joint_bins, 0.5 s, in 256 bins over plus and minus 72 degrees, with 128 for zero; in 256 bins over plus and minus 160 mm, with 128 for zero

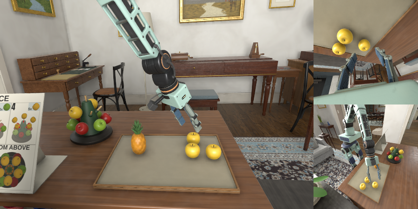R joints 24 53 -9 90 -2 7 17, 600 -376 105, 37 -35 -86, 69 72 0, 70. Torso joints 423. Base. Camera -77 -361 417, 93 14 -33, 14 -99 -5

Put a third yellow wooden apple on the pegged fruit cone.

130 139 129 119 128 125 128 128 128 128 128 128
